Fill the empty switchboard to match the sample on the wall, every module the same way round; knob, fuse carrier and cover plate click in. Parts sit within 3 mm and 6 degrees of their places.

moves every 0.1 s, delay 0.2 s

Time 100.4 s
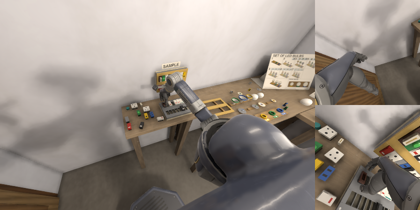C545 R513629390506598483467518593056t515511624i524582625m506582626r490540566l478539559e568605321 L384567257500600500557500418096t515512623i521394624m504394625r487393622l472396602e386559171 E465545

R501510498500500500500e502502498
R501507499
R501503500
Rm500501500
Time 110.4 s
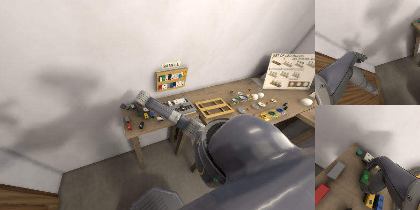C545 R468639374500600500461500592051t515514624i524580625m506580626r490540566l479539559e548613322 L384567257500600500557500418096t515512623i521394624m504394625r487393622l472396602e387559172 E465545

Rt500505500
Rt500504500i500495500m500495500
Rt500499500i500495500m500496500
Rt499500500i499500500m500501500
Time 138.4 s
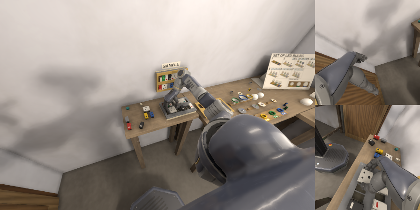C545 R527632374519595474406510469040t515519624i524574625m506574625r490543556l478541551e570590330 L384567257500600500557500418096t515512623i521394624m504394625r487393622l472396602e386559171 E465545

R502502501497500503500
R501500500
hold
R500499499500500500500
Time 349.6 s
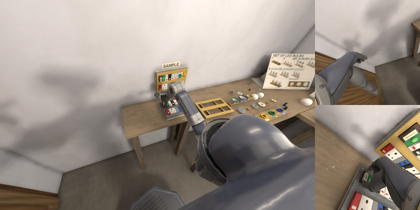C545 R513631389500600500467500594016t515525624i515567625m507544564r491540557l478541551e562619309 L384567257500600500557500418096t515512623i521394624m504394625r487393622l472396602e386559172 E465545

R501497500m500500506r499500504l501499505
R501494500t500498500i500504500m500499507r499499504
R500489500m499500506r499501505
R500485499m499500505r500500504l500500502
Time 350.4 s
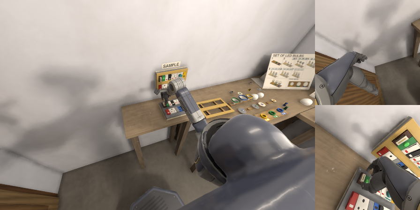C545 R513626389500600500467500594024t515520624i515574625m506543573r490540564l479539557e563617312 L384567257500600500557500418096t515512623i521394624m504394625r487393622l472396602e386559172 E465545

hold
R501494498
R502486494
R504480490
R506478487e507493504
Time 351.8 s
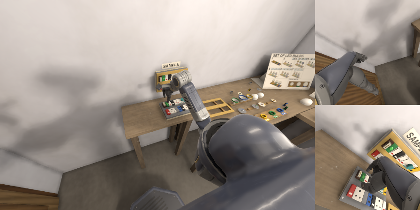C545 R516614382500600500467500594023t515520624i515574625m506543574r490540566l478539559e565613314 L384567257500600500557500418096t515512623i521394624m504394625r487393622l472396602e386559172 E465545

B500479485
B500465476
B501454468
B500446462
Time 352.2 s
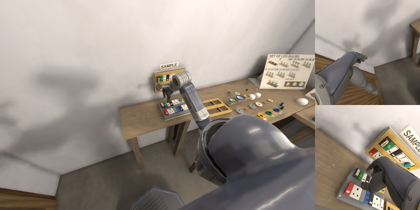C545 R516613382500600501467500594023t515520624i515574625m506543574r490540566l478539559e569613316 L385567258501600500557500418096t515512623i521394624m504394625r487393622l472396602e389559175 E465545

R502500500 B500442458
B499441458
B499444460
B500451464
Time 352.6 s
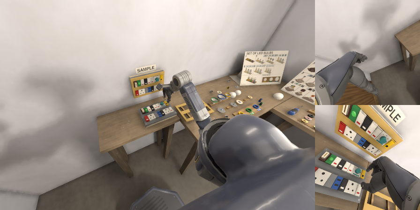C545 R516614382500600500467500594023t515520624i515574625m506543574r490540566l478539559e566613314 L385567258500600500557500418096t515512623i521394624m504394625r487393622l472396602e386559171 E465545

B500460471
B500472479
B500485489
hold
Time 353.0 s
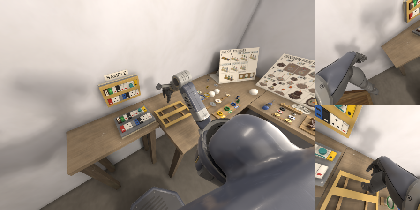C545 R515614381499600500467500594023t515520624i515574625m506543574r490540566l478539559e564613313 L384566257500600500557500418096t515512623i521394624m504394625r487393622l472396602e385559171 E465545

hold
hold
hold
hold
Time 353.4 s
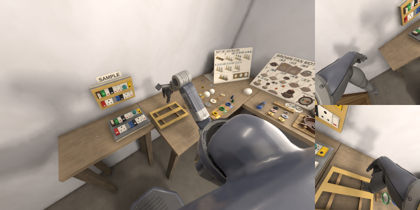C545 R515614381500600500467500594023t515520624i515574625m506543574r490540566l478539559e565613315 L384567257500600500557500418096t515512623i521394624m504394625r487393622l472396602e387559171 E465545

hold
hold
hold
hold
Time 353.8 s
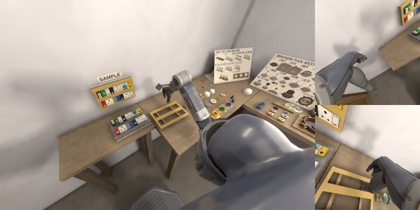C545 R516614382500600500467500594023t515520624i515574625m506543574r490540566l478539559e565613314 L384567257500600500557500418096t515512623i521394624m504394625r487393622l472396602e386559171 E465545

Li499500500m500507500r500502500
Li497500500m500533494r500520501l501508504
Li495500500m501556473r501552487l503537506
Li495500500m502552456r502563458l507561486
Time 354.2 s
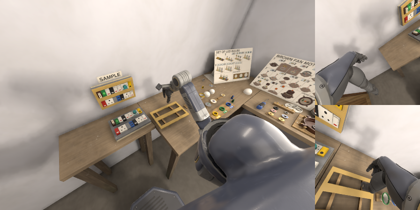C545 R516614382500600500467500594023t515520624i515574625m506543574r490540566l478539559e566613314 L384567257500600500557500418096t515512623i521394624m504395625r488393622l472396602e386559172 E465545

Lm502529460r502544447l506556457
Lm501509477r502516459l505528452
Lm501503491r501502485l501504471
Lm500501494l500499493
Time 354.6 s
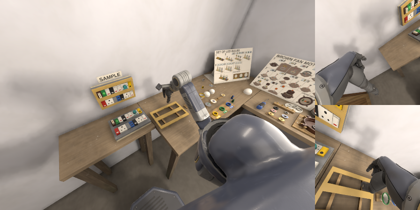C545 R516614382500600500467500594023t515520624i515574625m506543574r490540566l478539559e566613314 L384567257500600500557500418072t515512623i516395624m506455585r489459585l478457590e386559172 E465545

Lm500500496r500500498l500500498
Lr500499496l500500498
Ll500500498
hold
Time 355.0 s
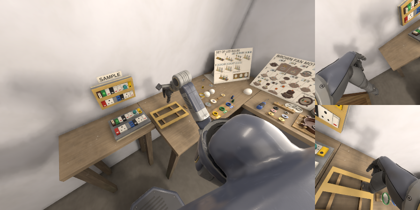C545 R516614382500600500467500594023t515520624i515574625m506543574r490540566l478539559e566613314 L384567257500600500557500418071t515512623i515395624m506457575r490461570l479461562e386559172 E465545

hold
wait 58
R505500499t500502500i500498500 L508503505t500494502i500512502
R508501499500499499500t501507499i501493499m500500499r500500499l501500499 L517507511t500488502i500517502
R509502499500498499500t500503500i500497500m500500501l501500500 L526512518t500489501i500516501
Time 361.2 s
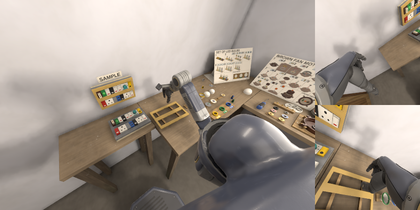C545 R516614382500600500467500594023t515520624i515574625m506543574r490540566l478539559e565613314 L384567257500600500557500418072t515512623i515395624m506457574r490460566l479461560e386559172 E465545

R510503499501498499500t500499500i500501500r499500500 L533516524500501500500t500489500i500511500e489491523
R511503499501499499500m500500501r500500501l500500501 L537517527t500491499i500511500e488486529
R512502499500499499500 L538517528t500490500i500512500e488483536
R515503499501498498500 L539518528t500488500i500511500e488484542
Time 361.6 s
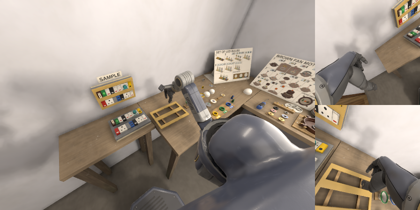C545 R519615382501600500465500594017t515524624i516570625m506543574r490540565l479539559e567614313 L393571264500600500557500418052t515501625i515412626m506457574r490460566l479461560e383557179 E465545

R517504499501497498500 L539519528t500488500i500505500e489490551
R517504498501497498500 L539518528500501500500t500490500i500504500e492497561
R518504498501498498500 L539518528t500499500i500505500e497498563
R518504498501498498500 L538518528t501486498i502520496m500500498r500500498l500499498e504487557
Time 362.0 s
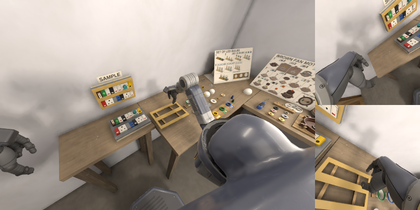C545 R526616381504600502462500592022t515521624i515572625m506543574r490540566l479539560e569615309 L412581278500600500556500417030t515487625i515425626m506457574r490460566l479461560e378550198 E465545

R519503498501497498500 L538518528501501500500t500496500i500501500m500499500r499500500l500499500e511483555
R519503498501497498500 L539518528t501486497i501510497m500500499r500500499l500500499e514490556
R519504498501497498500 L539518527t499503501i498490502m500500501r500500501l500500501e519497557
R519505498501497498500 L538518528i499493501e523501555
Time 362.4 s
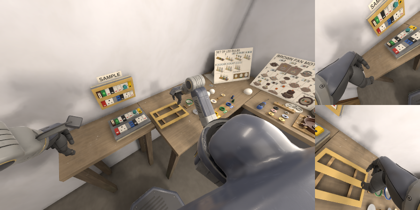C545 R534618381507600504458500591022t515521624i515572625m506543574r490540566l479539560e572617305 L429589291500600499555500416013t516476624i516438624m506457573r490460565l479461559e379545224 E465545

R518504498501497498500 L538518528e527504552
R517504498501498498500 L538518527500501500500e529506547
R516504498501498498500 L538518527t500501500e531509543
R515503498501498498500 L538518527501501500500e534509539
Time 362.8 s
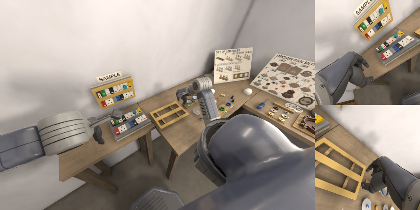C545 R542621381510599506454500589022t515521624i515572625m506543574r490540566l479539560e574618300 L446597304500600500555500416020t515478625i515429626m506457574r490460566l478461560e389545249 E465545

R514503498501498498500 L538519527e535511535
R513503497501498498500 L538518528e535514531
R512504498501498499500 L538518528501501499500e536514527
R510504498500498499500 L538518527
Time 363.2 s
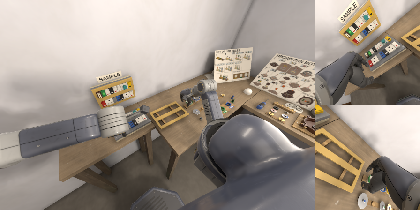C545 R548622380512599507452500588022t515521624i515572625m506543574r490540566l479539560e575619297 L461605316499600499554500416021t515478625i515428626m506457574r490460566l478461560e404549267 E465545

R508504498500499499500 L538518527
R507505498501499499500 L537518527501501500500
R506505498 L536518527
R504504498 L534516525
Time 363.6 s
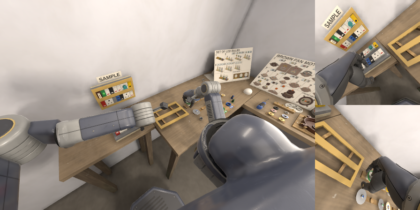C545 R554625380514599508449500586022t515521624i515572625m506543574r490540566l479539560e575620295 L480615330500600500553500415021t515479625i515428626m506457574r490460566l478461560e422556278 E465545

R503504499 L529515521
R501503499500499499500 L521515515
R500503499 L513515510e519507502
R499503499 L506513505
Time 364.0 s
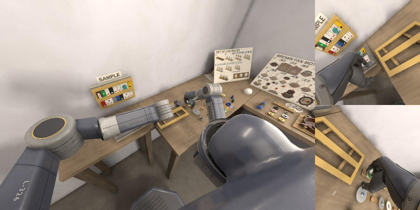C545 R556627380514599509448500586022t515521624i515572625m506543574r490540566l479539560e574621293 L495623342499600500553500415021t515479625i515428626m506457574r490460566l478461560e439562283 E465545

R500502498 L502510500
R500501498 L500505498500501500500
hold
hold
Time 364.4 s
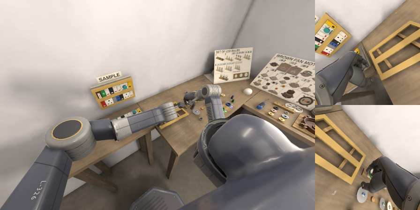C545 R556629380515599509448500585022t515521624i515572625m506543574r490540566l479539560e574621292 L499629345500600500553500415021t515479625i515428626m506457574r490460566l478461560e445565284 E465545

hold
hold
L499498498
hold
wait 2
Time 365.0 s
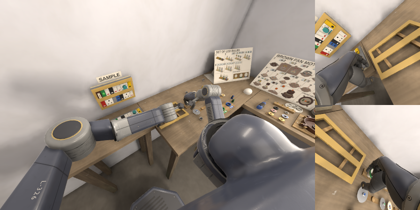C545 R556629380515599509448500585022t515521624i515572625m506543574r490540566l479539560e574621292 L499629345500600500552500414021t515479625i515428626m506457574r490460566l478461560e444565284 E465545

R498503498 L500503499
R496507497 L501508500
R497513497 L501515500
R498518498 L501519499
R499518498 L501517499
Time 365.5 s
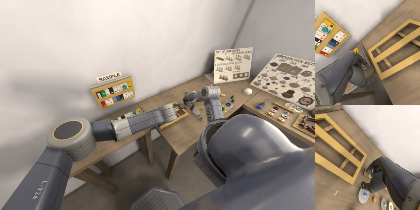C545 R555631379515599509448500585022t515521624i515572625m506543574r490540566l479539560e573622291 L499630345500600500552500414021t515479625i515428626m506457574r490460566l478461560e445566284 E465545

R499513498 L501513499
R498507498 L501507500
R496502497 L502503501
R495500496 L504500501e508499501
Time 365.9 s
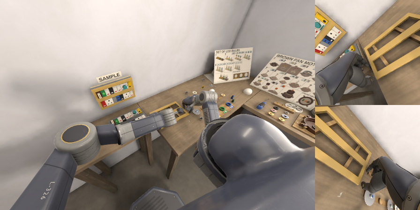C545 R555639379515599509448500585022t515521624i515572625m506543574r490540566l479539560e569625287 L500638345500600500552500414021t515479625i515428626m506457574r490460566l478461560e446571283 E465545

R495499495 L505499502e509498501
R495499496 L505499502e507499500
R494500496500500501500i500499500 L505499501
Lt503500500
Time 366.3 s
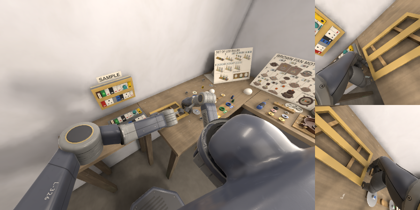C545 R553639378515598509448500585022t514521624i515573625m506543574r490540566l479539560e568626286 L501639346499600500552500415021t514479625i515428626m506457574r490460566l478461560e449571283 E465545

hold
Rt503500501 Lt505501500
Rt504500501 Li502501500
R495498497i502498500 L504497499t506501500
R495491497t505500500 L504490499
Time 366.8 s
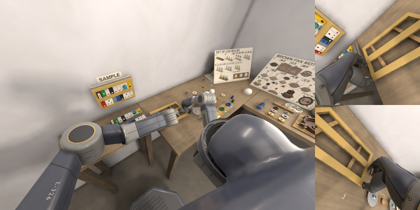C545 R553640378515598509449500586022t513521624i514573625m506543574r490540566l479539560e567627286 L501639347499600500553500415021t512478624i514427625m506457574r490460566l478461560e450571284 E465545

R495483497e510494508 L505482499t506501500
R495478497t505500500i502498500 L505477499t507501500
R494477496t506500500 L504475499i502500500
R492477496 L501475499t507501501
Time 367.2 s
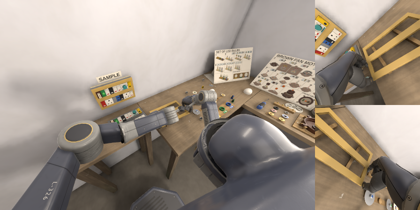C545 R553635378515598509449500586022t513521624i514573625m506543574r490540566l479539560e570625287 L501635346499600500552500415021t513478624i515428625m506457574r490460566l478461560e449569284 E465545

R487479495 L497477498e492487500
R475486492t506500500i502497500 L486485495t507501501e482490499
R463493489500498501500 L474492491501500499500t508501500i501499500e471495497
R454498487499497501500t507500500 L465497488e465496495
